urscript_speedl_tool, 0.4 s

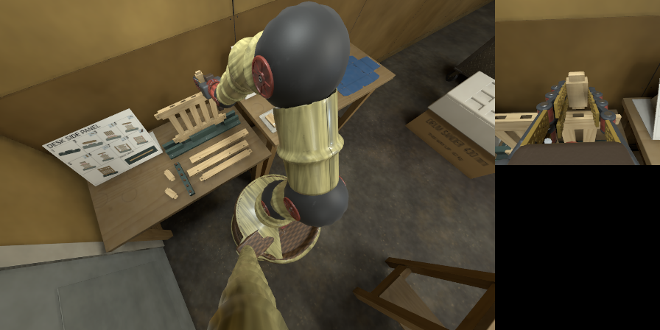R -211 550 661, -49 41 77, 84 -1 54, 33. Base. Camera 955, 0 92 39, 100 0 0

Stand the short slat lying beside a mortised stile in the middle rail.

speedl(in_tool([-0.001, 0.004, 0.004, 0.00, 0.00, 0.00]), a=5)
rq_move(209)
set_base([0.000, 0.000, 0.000])
